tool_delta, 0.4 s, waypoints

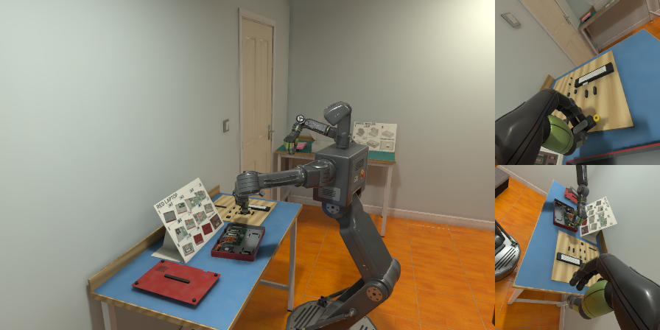R 286 561 2151, 0 100 0, -68 0 -73, 14, tips 15 32 124, 24 62 126, 7 62 125, -10 40 66, -21 39 60. L -17 779 1729, 0 98 20, 1 20 -98, 13, tips 15 -31 124, 24 -60 125, 6 -59 125, -10 -42 56, -22 -42 51. Base. Camera 877, 0 29 96, 100 0 0

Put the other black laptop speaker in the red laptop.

R500500500501499500501t500501500i500499500m500500501r500500499l500500499 L547565507511507522487t500487496i499506498m500507497r500501501l500500500 B500500500
